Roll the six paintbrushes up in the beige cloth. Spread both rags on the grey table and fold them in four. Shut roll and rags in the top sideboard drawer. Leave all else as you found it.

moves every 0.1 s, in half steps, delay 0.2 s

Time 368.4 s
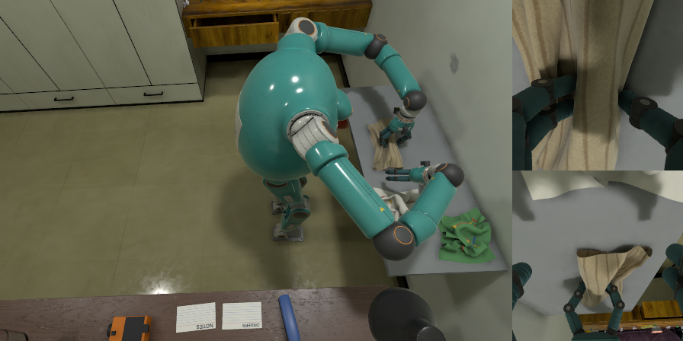C558 R629732386499585553400500498119t500431645i512567647m488567646e575673305 L631748434499600500600501497035t500526645i512474647m488475646e611684507

hold
hold
hold
hold
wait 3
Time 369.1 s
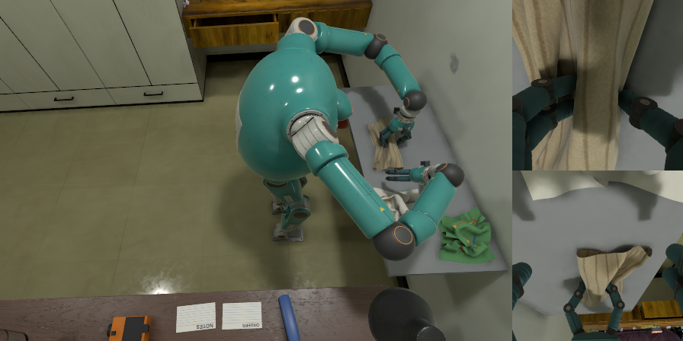C558 R629732386499585553400500498119t500431645i512567647m488567646e575673305 L631748434499600500600501497035t500526645i512474647m488475646e611684507

hold
hold
hold
hold
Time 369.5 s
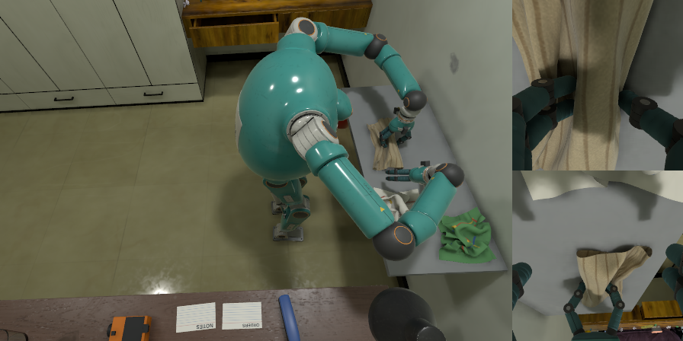C558 R629732386499585553400500498119t500431645i512567647m488567646e574673305 L631748434499600500600501497035t500526645i512474647m488475646e611684507

L498504500
L498500500
L498498500
L498496500
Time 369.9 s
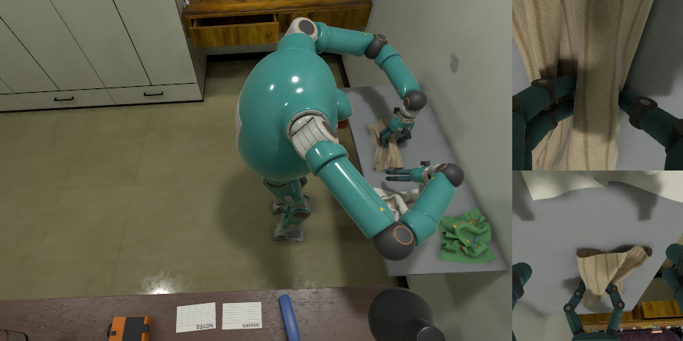C558 R629732386499585553400500498119t500431645i512567647m488567646e575673305 L631748434499600500600501497034t500526645i512474647m488475646e611684507

L500496500i500505499m500503499
L500494500t500495499i500505499m500503499
L500494500t500495499i500505499m500504499
L500494500t500494499i500505499m500504499
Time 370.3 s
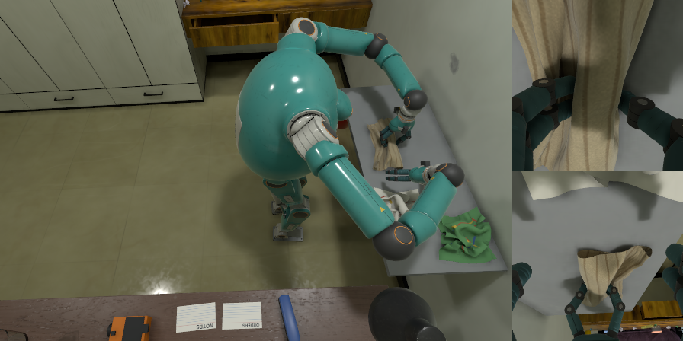C558 R629732386499585553400500498119t500431645i512567647m488567646e574673305 L630747434499600500600501497030t500523644i512476646m488477646e611684507

L500494500t500494498i500506499m500505499
L500494500t500493498i500506499m500506499
L498494500t500492498i500507499m500506499
L498494500m500506499
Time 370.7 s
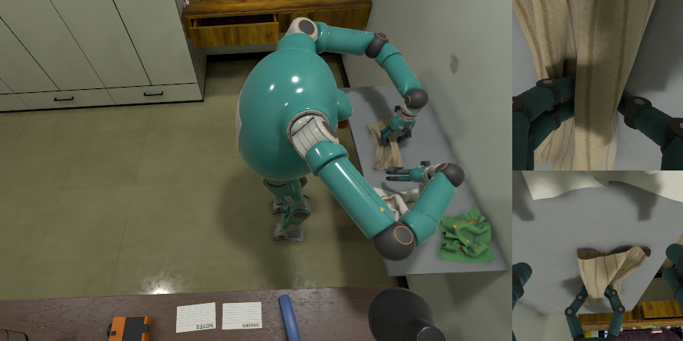C558 R629732386499585553400500498119t500431645i512567647m488567646e574673305 L631745434499600500600501497025t500520644i512479646m488478646e611683507

L500494500t500493498i500507498m500505499
L500494500t500493498i500507498m500506499
L500494500
L500496500i500505499m500505499
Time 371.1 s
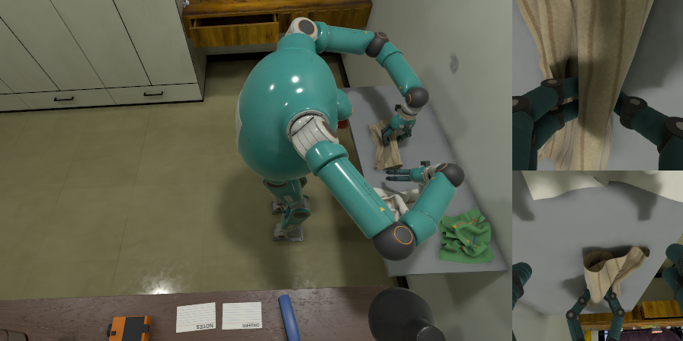C558 R629732386499585553400500498119t500431645i512567647m488567646e574673305 L630744434499600500600501497016t500516643i512483645m488482645e612682507

L502498500t500495499i500505499m500505499
Lt500495499i500505499
L500500500
Lt500496499m500503500
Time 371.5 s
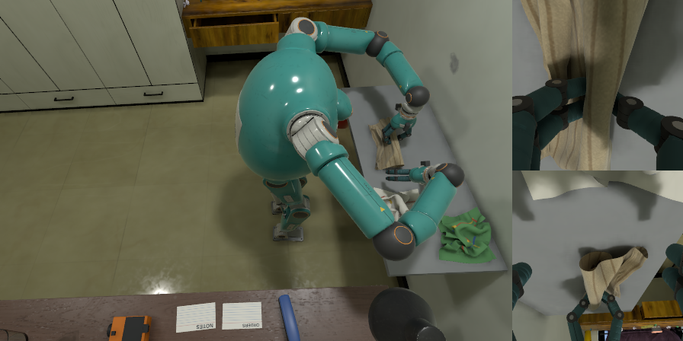C558 R629732386499585553400500498119t500431645i512567647m488567646e574673305 L630743434499600500600501497009t500512643i512487645m488486645e612682507

Lt500498500i500503500m500502500
Lt500497500i500503500m500503500
Lt500496499i500504500m500504499
Lt500495498i500504499m500504499
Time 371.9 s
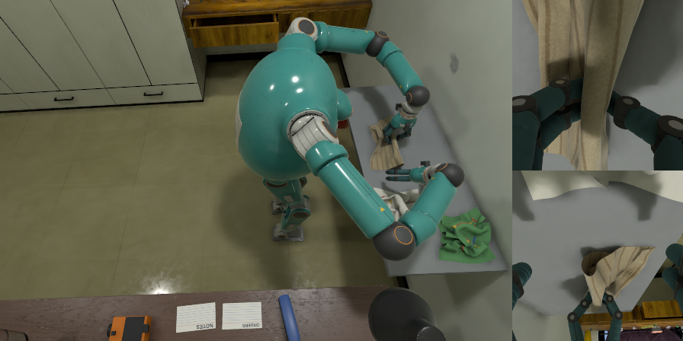C558 R629732386499585553400500498119t500431645i512567647m488567646e574673305 L631743434499600500600501497004t500510643i512489644m488488645e612682507

Lt500494498i500505499m500505499
hold
hold
Lt500494498i500505499m500505499
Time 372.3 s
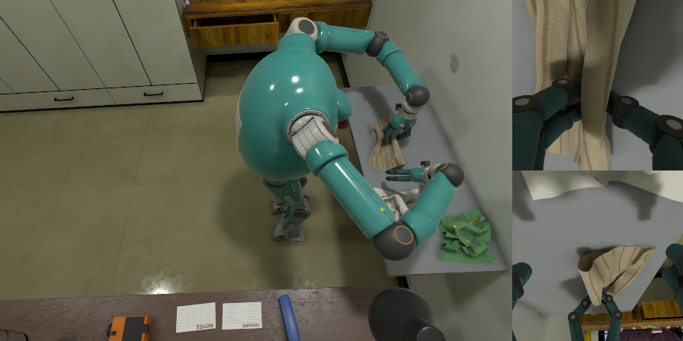C558 R629732386499585553400500498119t500431645i512567647m488567646e574673305 L630743434499600500600501497001t500509643i512491645m488490645e612682507

L500502500m500505498
L500504500i500505498
L498508500t500493498i500505498m500506498
L498508500
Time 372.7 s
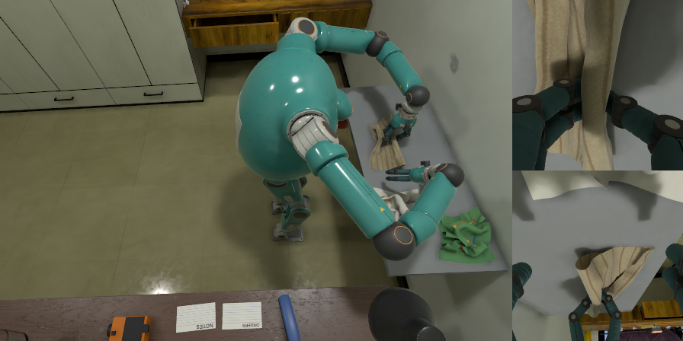C558 R629732386499585553400500498119t500431645i512567647m488567646e574673305 L631743434499600500600501497000t500508643i512492645m488490645e612682507

L502498500i500505498
L502496500t500493497i500506498
hold
Lm500507498
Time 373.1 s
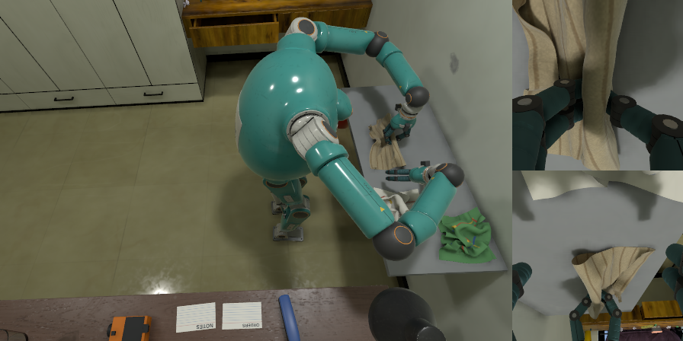C558 R629732386499585553400500498119t500431645i512567647m488567646e575673305 L630743434499600500600501497000t500507644i512492645m488490645e612682507

hold
hold
Lt500493497
hold
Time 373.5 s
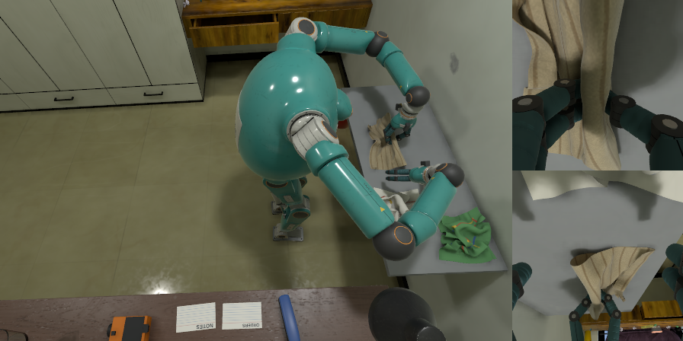C558 R629732386499585553400500498119t500431645i512567647m488567646e574673305 L631743434499600500600501497000t500507644i512492646m488490646e612682507

Lt500497498i500503498m500503498
L500498500t500509501i500492501m500493500
Lt500519502i500483501m500484501
L500498500t500521502i500481501m500483501
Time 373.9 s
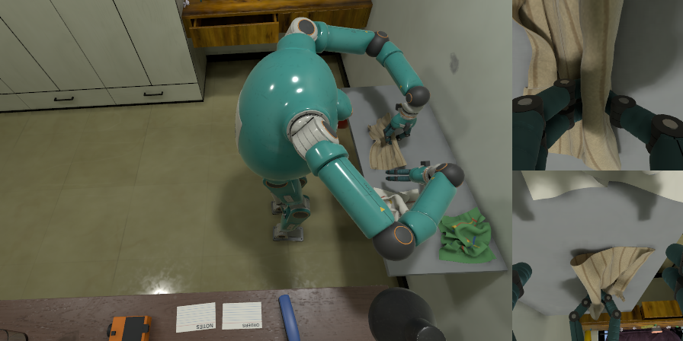C558 R629732386499585553400500498119t500431645i512567647m488567646e574673305 L631743434499600500600501497000t500508644i512492645m488490646e612682507

L500498500t500514501
L500496500m500494500
hold
L500498500
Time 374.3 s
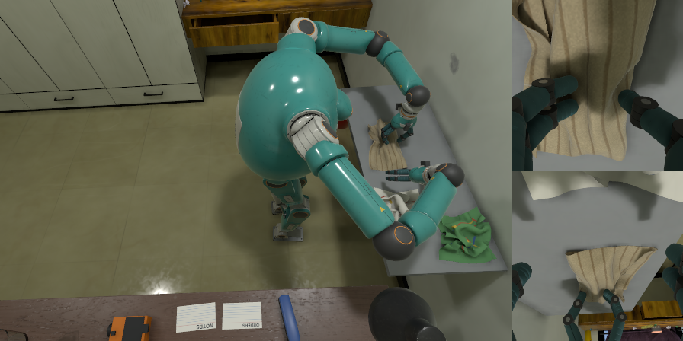C558 R629732386499585553400500498119t500431645i512567647m488567646e574673305 L631742434499600500600501497037t500528646i512474646m488474647e612681507

hold
L500498500
hold
L500496500
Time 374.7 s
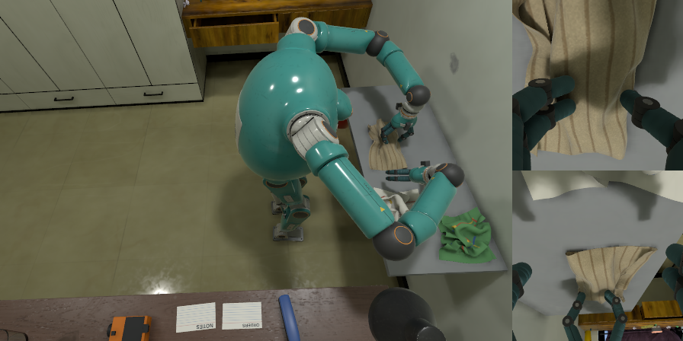C558 R629732386499585553400500498119t500431645i512567647m488567646e574673305 L631742434499600500600501497040t500529646i512472646m488473647e612681507

L500492502
L500484502
L500482500
L500480500
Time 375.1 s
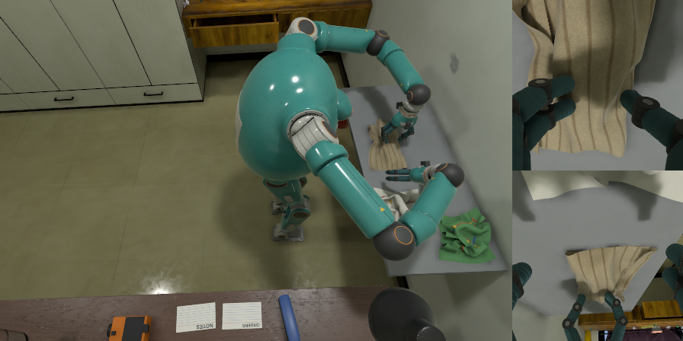C558 R629732386499585553400500498119t500431645i512567647m488567646e574673305 L631740435499600500600501497040t500529646i512472646m488473647e612681507

L500480500
L500480500
L498482500
L498480500
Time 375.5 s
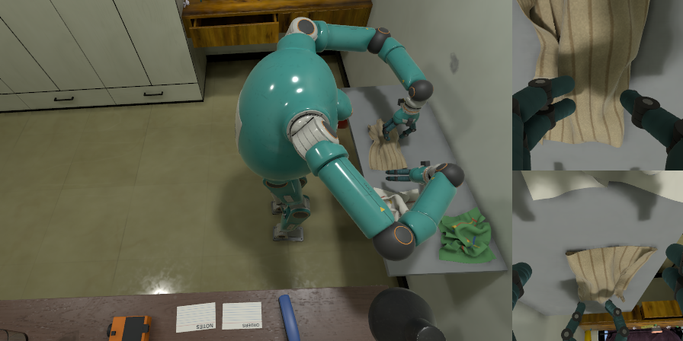C558 R629732386499585553400500498119t500431645i512567647m488567646e574673305 L631736435499600500600501497040t500529646i512472646m488473647e612678507

L500486500
hold
hold
R496500506496500500500t500508500i500494500m500494500 L496500504t500499500
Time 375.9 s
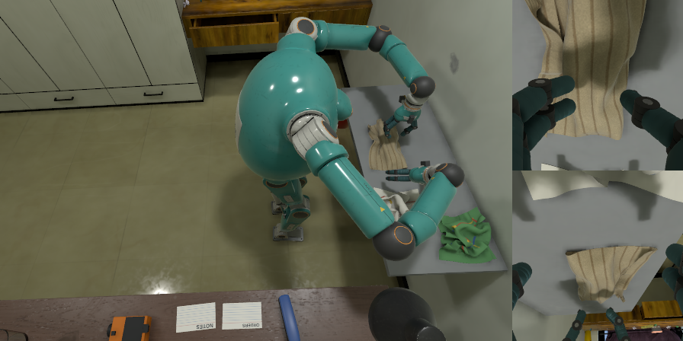C558 R629732386499585553400500498119t500431645i512567647m488567646e574673305 L630733435499600500600501497040t500529646i512472646m488473647e613676508

R492500510494500500500t500514500i500488500m500488500 L492502508t500495499i500503500m500503500
R492500512494500500500i500488500m500488500 L492502510t500497500m500502500
R490502512492500500500t500507500i500488500m500488500 L492502510t500496499m500503500
R490502512492500500500t500504500i500488500m500488500 L490502510500498500500t500501500m500501500
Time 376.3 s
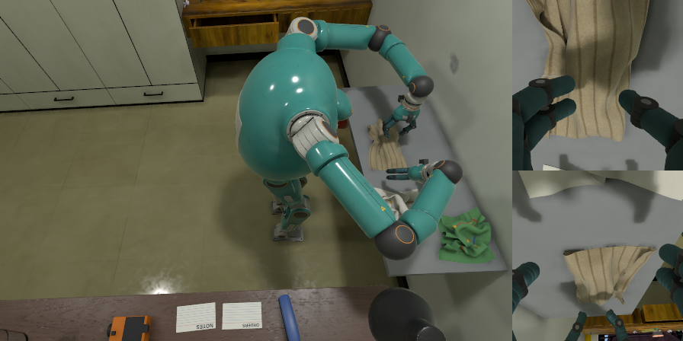C558 R628732387499586550400500498101t500441645i512559647m488559647e575672306 L629733436499600500600501497036t500527645i512473646m488474647e613676508

R490500514492500500500t500504500i500488500m500488500 L490502512t500501500
R490502514492500500500t500506500i500488500m500488500 L490502512
R490502516490500500500t500508500i500488500m500488500 L490502512
R490502516490500500500t500509500i500488500m500488500 L488502512
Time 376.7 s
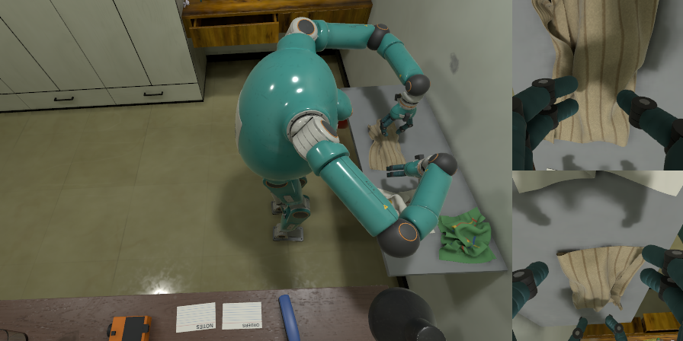C558 R626732390499589545400500498080t500447645i512545647m488545647e577672307 L627733438499600500600501498034t500526645i512475646m488475647e612677511

R488500514490500500500t500509500i500488500m500488500 L488502512500498500500
R488502516492500500500t500509500i500489500m500489500 L488502512
R488502516492500500500t500511500i500495500m500495500 L490502512
R488502516490500500500t500512500i500496500m500496500 L490504512
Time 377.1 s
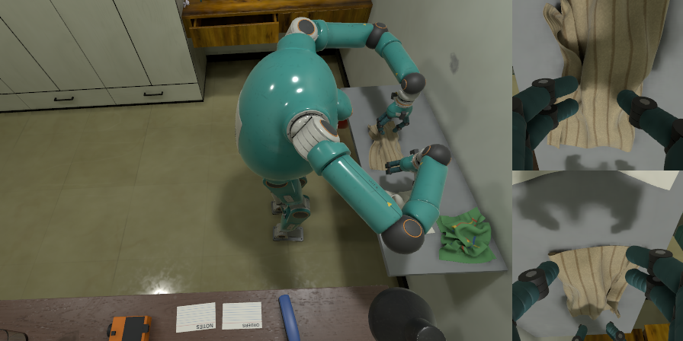C558 R623732393499592539400500498056t500458645i512531647m488531647e581672309 L625734441499600500600501499034t500526645i512475646m488475647e611677514

R488502516490500500500t500512500 L488502514500498498500
R488502518490500500500t500504499i500494499m500494499 L488502514
R488500518490500500500t500502500i500499500m500499500 L488502514
R488502518490500500500t500505499i500496499m500496499 L486504514
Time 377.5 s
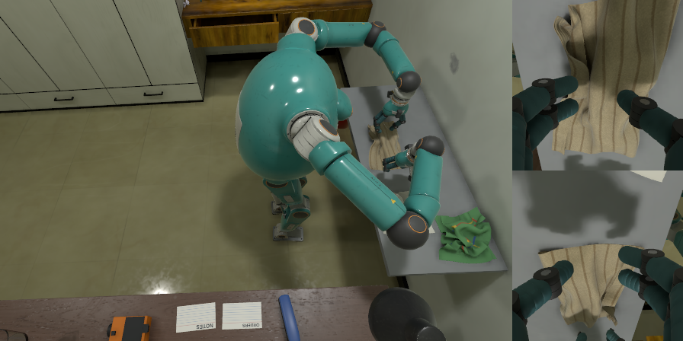C558 R621733396499595532400500498037t500471645i512526647m488526647e584673312 L622734443500600500600500500034t500526645i512475646m488475647e610678517

R488502516488500500500t500513497i500492498m500492498 L486504514
R488502516490500500500t500501500i500499500m500499500 L488502514500498500500
R488502518490500500500i500504501m500504501 L488502514
R486502518490500500500 L488502514
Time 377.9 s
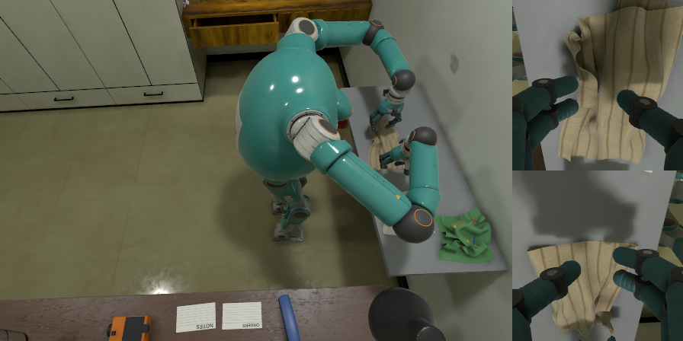C558 R618733400500597524400500499024t500479644i512520645m488520645e589674316 L619735446500600500600500500034t500526645i512475646m488475647e609678521

R486502518490498500500t500498501 L488502514
R488502516490500500500 L488504514
R490504516490500500500 L488506512500498500500
R490506514490500500500 L490508512
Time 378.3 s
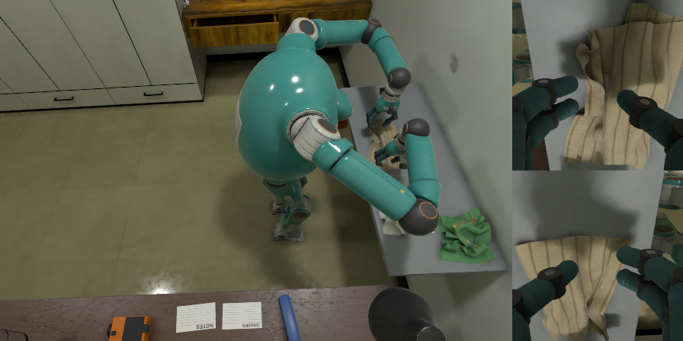C558 R615734404500599517400500498034t500474645i512525647m488525646e594675321 L617735449500600499600500500034t500526645i512475646m488475647e608679524

R490508514490500500500 L492508512
R492512512492500500500 L492510510
R494512512492500500500 L492512510
R494514510492500500500 L492514510
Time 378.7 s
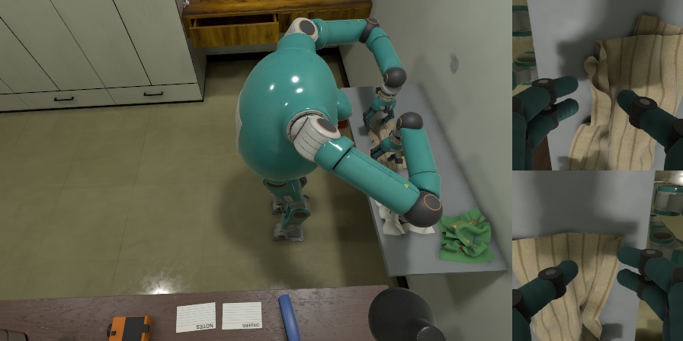C558 R613736407500600510400500498034t500474645i512525647m488525647e599676327 L614737452500600499600500501034t500526645i512475646m488475647e606680527

R494516510494500500500 L494516508
R494516508494500500500 L496518508
R494516506494500500500 L496516506
R496516506496500500500 L496516506
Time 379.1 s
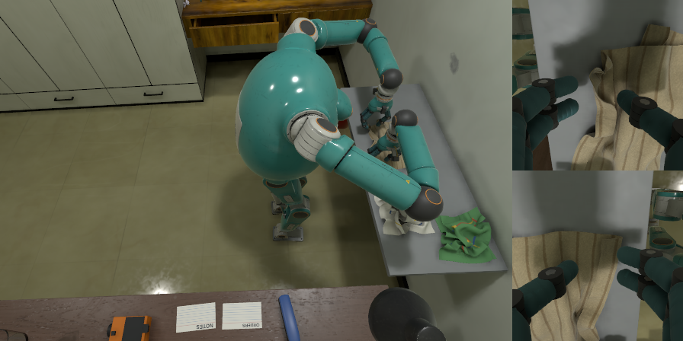C558 R611739409500600504400500498034t500474645i512525647m488525647e602678331 L613740454500600499600500501034t500526645i512475646m488475647e605681529

R498516506496500500500 L496516504
R498516504 L498516504
R498516504498500500500 L498516502
R498514502 L498516502
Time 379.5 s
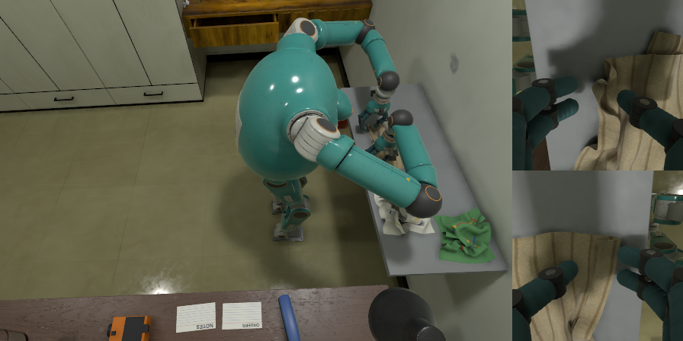C558 R611742410500600501400500498034t500474645i512525647m488525647e603680335 L612744455500600499600500501034t500526645i512475646m488475647e604683530

R498514500 L500514500
R500514500 L500514500
R500514500 L500514500
hold
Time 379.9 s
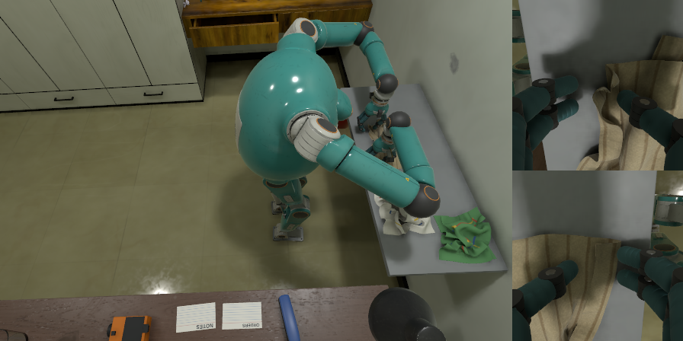C558 R610746410500600500400500498034t500474645i512525647m488525647e603682336 L612747455500600499600500501034t500526645i512475646m488475647e603685530

L500502500
R500500500
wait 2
R500502500 L500502500
R500504500 L500504500
R500504500 L500504500
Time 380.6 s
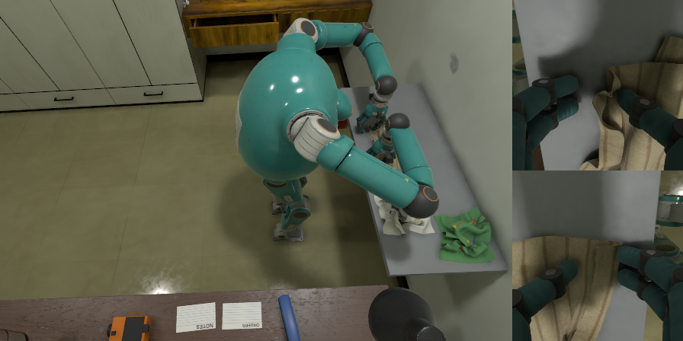C558 R610747410500600500400500498034t500474645i512525647m488525647e603683336 L612749455500600499600500501034t500526645i512475646m488475647e603686530

R500504500 L500504500
R500504500 L500504500
R500504500 L500506500
R500506500
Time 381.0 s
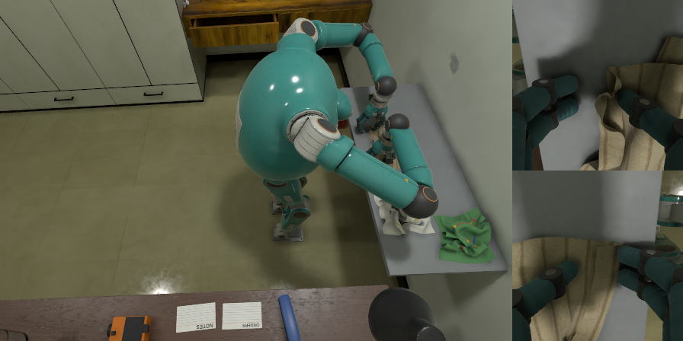C558 R610748410500600500400500498034t500474645i512525647m488525647e603684336 L612749455500600499600500501034t500526645i512475646m488475647e603687530

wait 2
Li500500501
R500504500t500504500i500495500m500495500 L500504500t500496500i500504500m500505500
hold
R500502500t500504500 Lt500496500i500504500m500505500
Rt500504500i500495500m500495500 L502502500t500496500i500504500m500505500
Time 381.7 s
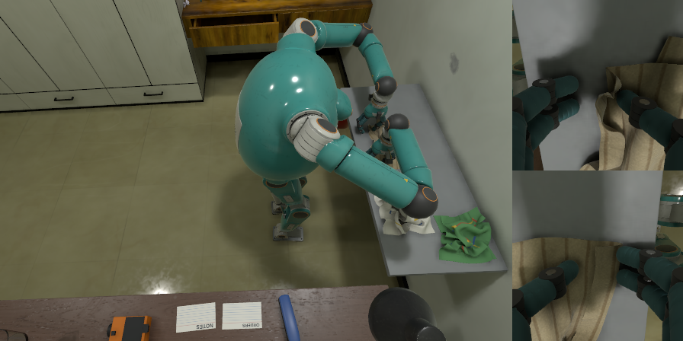C558 R610748410500600500400500498031t500475645i512523647m488523646e603684336 L612749455500600499600500501031t500525645i512476646m488477647e603687530

Rt500504500i500495500m500495500 Lt500496500i500504500m500505500
Rt500504500i500495500m500495500 Lt500496500i500504500m500505500
Rt500504500i500495500m500495500 Lt500496500i500504500m500505500
R500504500t500504500i500495500m500495500 Lt500496500i500504500m500505500
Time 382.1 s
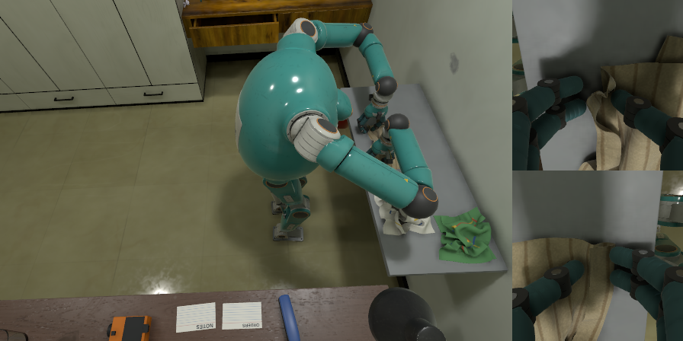C558 R610748410500600500400500498020t500480645i512518647m488518646e603684336 L612749455500600499600500501022t500520645i512480646m488483647e603687530

Rt500504500i500495500m500495500 Lt500496500i500504500m500505500
Rt500504500i500495500m500495500 Lt500496500i500504500m500505500
Rt500504501i500495500m500495500 Lt500496501i500504501m500505500
Rt500504501i500495500m500495500 L500504502t500496501i500504501m500505500
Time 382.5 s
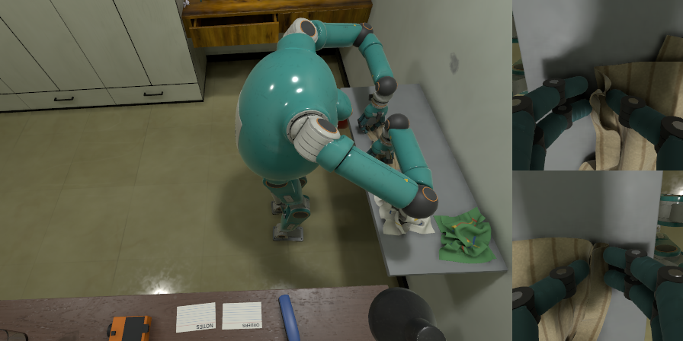C558 R610748410500600500400500498011t500484645i512513647m488512647e603684336 L612749455500600499600500501012t500515645i512484646m488489647e603687530

Rt500504500i500495500m500495500 Lt500496500i500505500m500505500
Rt500505500i500495500m500495500 Lt500495500i500506500m500505500
Rt500505500i500495500m500495500 L500504500t500495500i500506500m500505500
Rt500500501i500494500m500494500 Lt500495500i500505500m500505500
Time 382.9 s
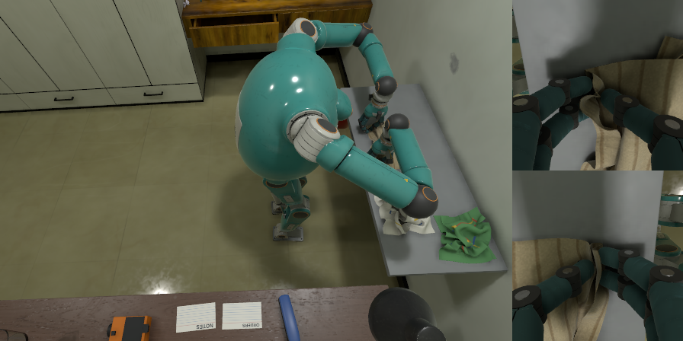C558 R610748410501600500400501498001t500489645i512507647m488507647e603684336 L612749455500600499600500501003t500511645i512488647m488494647e603687530

R500504498t500501499i500496499m500496499 Lt500495500i500506500
Rt500508497i500493497m500494497 Lt500498499i500506499
R502504500t500514494i500490495m500490495 Li500507499
Rt500518491i500486493m500486493 L500504500t500497499i500505499
Rt500517492 Lt500491497i500505498m500507497
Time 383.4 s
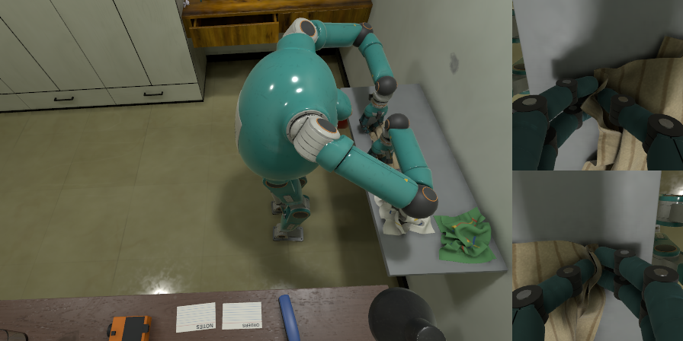C558 R610748410500600500400500498000t500489646i512505647m488505647e603684336 L612749455500600499600500501000t500509647i512493648m488496648e603687530

Rt500517492m500487494 Lt500485493i500509495m500511494
Lt500481490i500513493m500515492
Lt500482491
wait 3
R500504498 L502504502
hold
hold
Ri500487494
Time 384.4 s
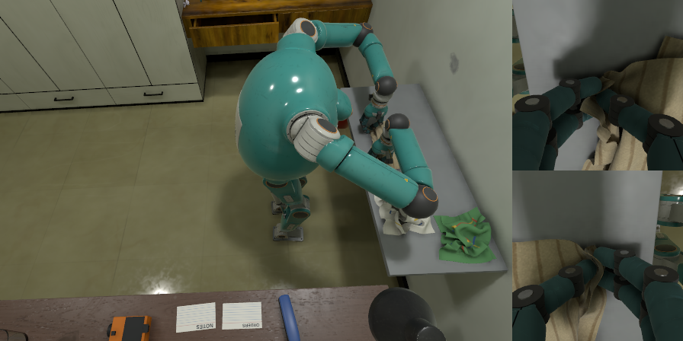C558 R610748410500600500400500498000t500491645i512505647m488504647e603684336 L612749455500600499600500501000t500508646i512495647m488497647e603687530

R500506500 L500506500
hold
R500504500 L500504500
hold
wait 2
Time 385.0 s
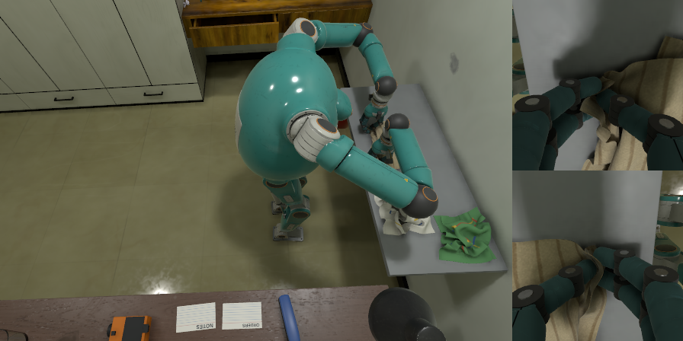C558 R610748410500600500400500498000t500491645i512505647m488504647e603684336 L612749455500600499600500501000t500508646i512495647m488497647e603687530

hold
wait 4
R504494498 L504496502
R506484498 L506486502
R510478498 L508480502502498500500
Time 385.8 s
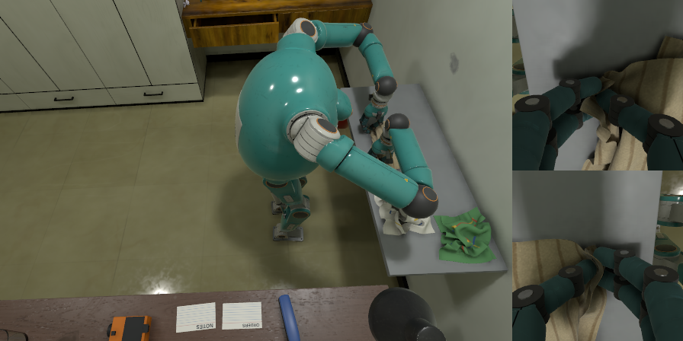C558 R610748410500600500400500498000t500491645i512505647m488504647e603684336 L612749455500600499600500501000t500508646i512495647m488497647e603687530

R510478498 L506478502
R510478498 L508478502
R510476500 L508478502
R510476500 L508480502
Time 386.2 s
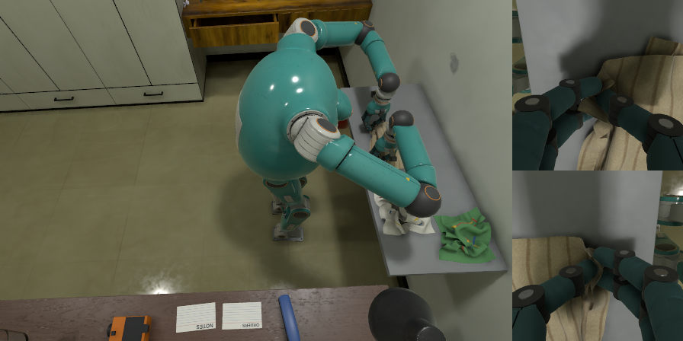C558 R612743410500600500400500498000t500491645i512505647m488504647e604681336 L613745456500600500600500502000t500507646i512495646m488497647e604684530

R510476498 L508478502
R512476498 L510478502
R514476498498500502500 L512480502
R516478498 L514480502
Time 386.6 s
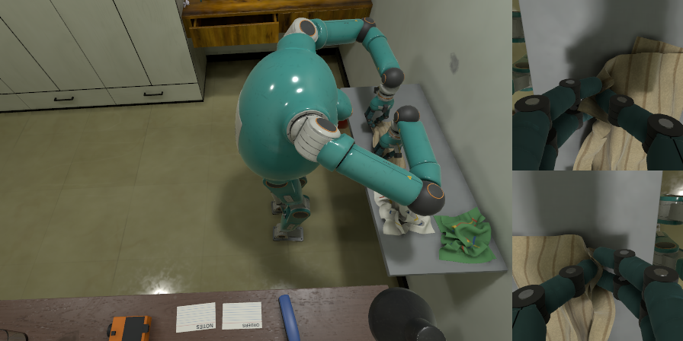C558 R615737410500600500400500498000t500491645i512505647m488504647e604678335 L615740456500600500600500502000t500507646i512495646m488497647e604681531

R516478500 L514480504
R518478498 L516482504
R520478498 L518482502
R522480498 L520484502
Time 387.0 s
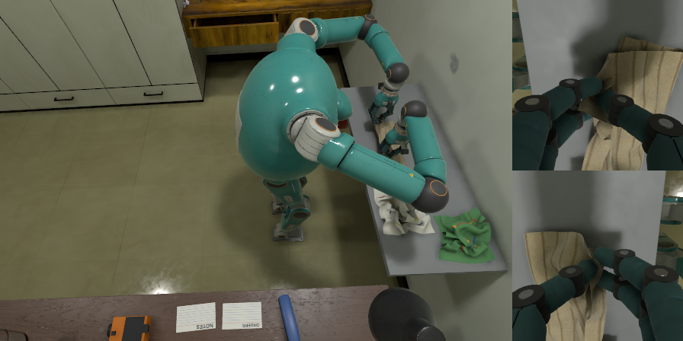C558 R618732409499600499400499498000t500491645i512505647m488504647e605675336 L618735457500600500600500502000t500507646i512495646m488497647e605678531

R524480498 L522484502
R526480498 L522484502
R526480498 L524484502
R524482498 L524486504
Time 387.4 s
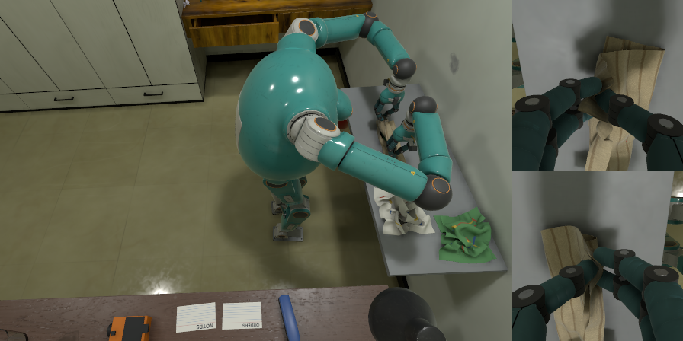C558 R623728409499600499400499498000t500491645i512505647m488504647e606672336 L623731458500600500600500502000t500507646i512495646m488497647e605676531

R526482498 L524484504
R528484498 L524486504
R528484500 L526488502
R530488500 L528490502
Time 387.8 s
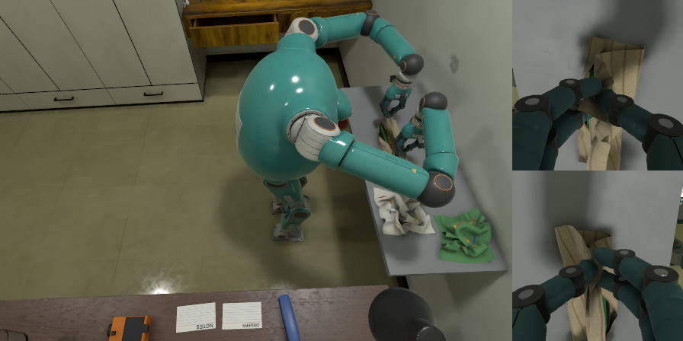C558 R629723409499600499400499498000t500491645i512505647m488504647e607669337 L628728458500600500600500502000t500507646i512495646m488497647e606674530

R532492499 L528492502
R532494499 L530496502
R534496499 L532496503
R534498499 L532498503
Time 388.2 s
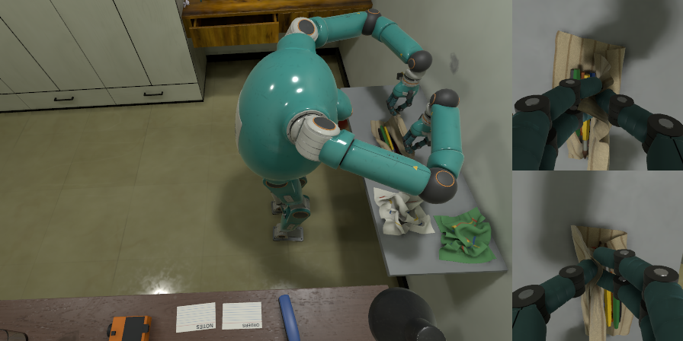C558 R635721409499600499400499498000t500491645i512505647m488504647e608668339 L634726459499600500600500502000t500507646i512495646m488497647e607672529

R534498499 L532498503
R534498499 L532500505
R534500499 L532500505
R534504499 L530502502
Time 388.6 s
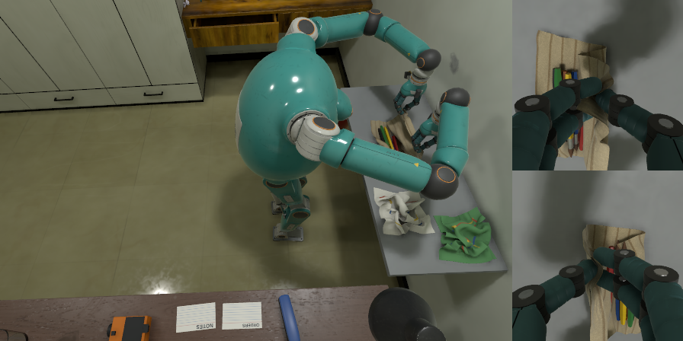C558 R643720408499600499400499498000t500491645i512505647m488504647e609667342 L641725460499600500600500502000t500507646i512495646m488497647e608671527

R532506499 L528506502
R530510498 L528510502
R530512498 L528510502
R528516498 L526514502
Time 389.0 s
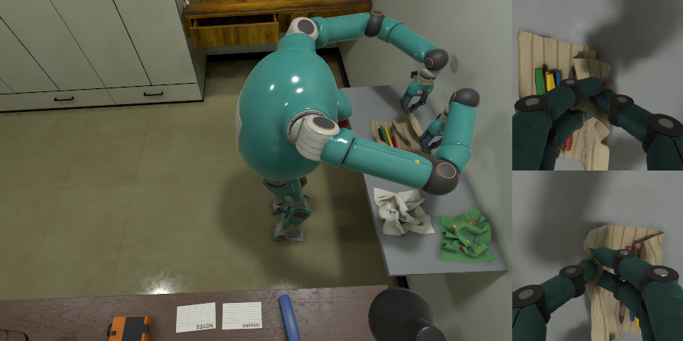C558 R650721408499600499400499498000t500491645i512505647m488504647e611667345 L648726460499600500600501502000t500507646i512495646m488497647e609671524

R528518498 L524516502
R528520498 L524518502
R526520498 L522518502
R526520498 L522520502
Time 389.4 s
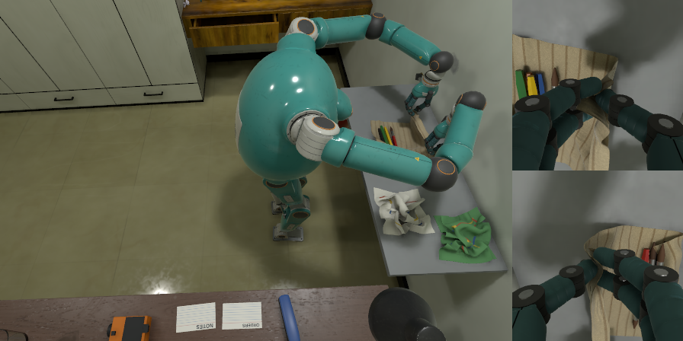C558 R656725408499600499400499498000t500491645i512505647m488504647e612669348 L653729460500600500600500502000t500507646i512495646m488497647e610672522

R526520498 L522518502
R526520498 L522518502
R524518498 L522518502
R522520498 L520518502
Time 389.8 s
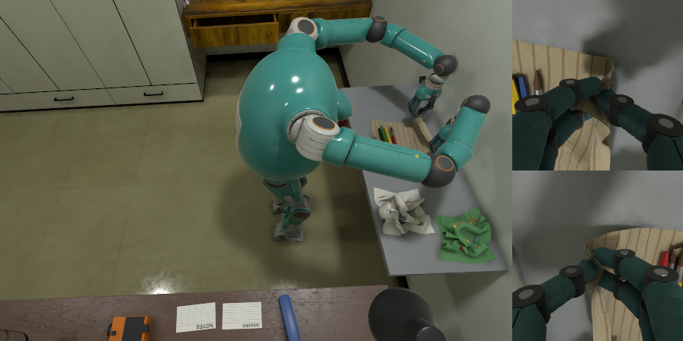C558 R662729408499600499400499498000t500491645i512505647m488504647e613670352 L658733460499600501600501502000t500507646i512495646m488497647e611673519

R522520498 L518518502
R518522498 L516520502
R516522496 L516520502
R514524496 L514520500
